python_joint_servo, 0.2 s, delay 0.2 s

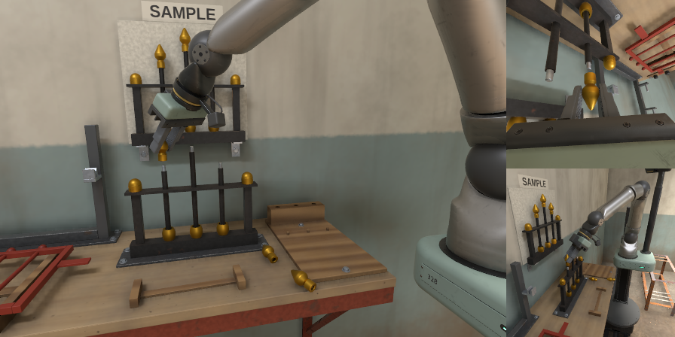R joints -12 26 -43 99 8 23 16, 609 -281 243, 46 -45 -76, 69 72 -1, 25. Torso joints 478. Base. Camera 550 364 312, -21 -96 -19, -98 21 -1
arm.servo_j([-0.201, 0.450, -0.742, 1.735, 0.132, 0.401, 0.275])
arm.gripper.move(0.025)
torso.move(0.478)
base.move(0.000, 0.000, 0.000)

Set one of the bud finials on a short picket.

arm.servo_j([-0.204, 0.467, -0.745, 1.737, 0.121, 0.397, 0.271])
arm.gripper.move(0.000)
